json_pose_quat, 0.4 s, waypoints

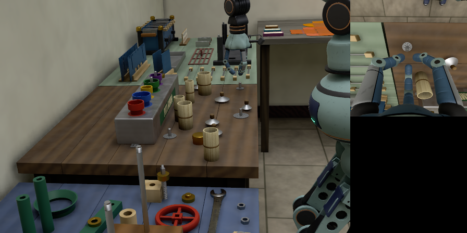R 321 -310 876, 0 0 -100, 49 87 0, 21, tips 0 -18 147, 16 10 147, -16 9 147. Base. Camera 252 1434 1352, 17 -92 -35, -98 -16 -6
{"arm": {"position": [0.321, -0.310, 0.876], "rotation": [0.001, 0.254, 0.967, 0.000], "gripper": 0.021, "thumb": [0.000, -0.018, 0.147], "index": [0.016, 0.010, 0.147], "middle": [-0.016, 0.009, 0.147]}, "base": [0.000, 0.000, 0.000]}

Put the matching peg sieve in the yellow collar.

{"arm": {"position": [0.313, -0.315, 0.868], "rotation": [0.000, 0.256, 0.967, 0.000], "gripper": 0.022, "thumb": [0.000, -0.019, 0.146], "index": [0.016, 0.009, 0.147]}}
